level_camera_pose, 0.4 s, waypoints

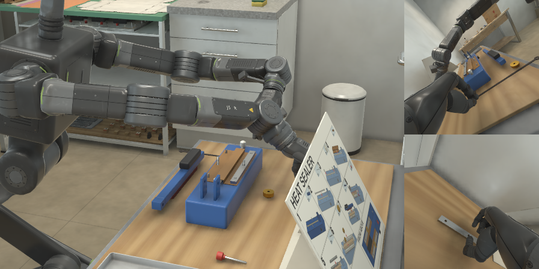R 278 716 1365, 17 98 -6, 93 -18 -32, 13, tips 18 27 106, 17 67 107, 7 43 74, -10 41 66, -21 39 59. L 153 685 1623, -13 93 -36, 30 38 88, 0, tips 13 -42 124, 23 -48 125, 6 -53 125, -10 -42 60, -22 -41 54. Base. Camera 753, 0 39 92, 100 1 0
R570679591517598494593482468013t500500500i500500500m500500500r500500500l500500500 L538671656487593464530538588000t500500500i500500500m500500500r500500500l500500500 B500500500

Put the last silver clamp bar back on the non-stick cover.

R571680591518598493593481468013r500500499l501499500 L538671656487592463530539587000t501496499i501498500r500500499l501500500
